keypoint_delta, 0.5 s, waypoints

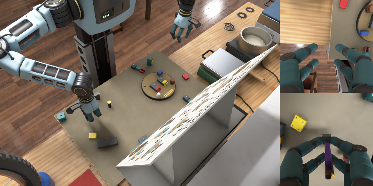R -196 868 496, -1 100 0, -63 0 78, 11, tips 19 -13 130, 19 14 131, -19 5 127, -19 -5 127. L 220 751 892, 0 100 0, -71 0 -70, 34, tips 18 25 131, 19 -25 131, -19 -25 131, -19 25 131. Base. Camera 1796, 2 81 58, 100 -2 0

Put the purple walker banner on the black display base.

R559485546503500524502500478t500524486i500463475m500473481r500527481 L500500500496500497503500503t500500500i500500500m500500500r500500500 B500500500
